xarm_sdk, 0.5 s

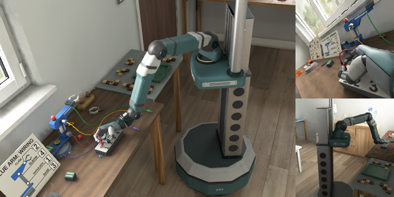R 648 461 784, 27 91 -31, 96 -28 2, 2, tips 19 33 108, 19 55 109, 7 45 63. Base. Camera 294 1569 1896, 7 -79 -61, -100 -1 -9
arm.set_servo_cartesian([647.5, 461.1, 783.7, 176.3, -72.0, 77.5])
arm.set_gripper_position(18)
arm.move_thumb(19.3, 33.0, 107.5)
arm.move_index(18.6, 55.4, 108.7)
arm.move_middle(6.6, 44.7, 62.9)
base.move(0.0, 0.0, 0.0)

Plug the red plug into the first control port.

arm.set_servo_cartesian([649.3, 460.6, 784.0, 175.5, -72.0, 78.2])
arm.set_gripper_position(0)
arm.move_thumb(18.3, 43.0, 101.5)
arm.move_index(20.5, 44.4, 103.0)
arm.move_middle(6.6, 45.7, 61.9)
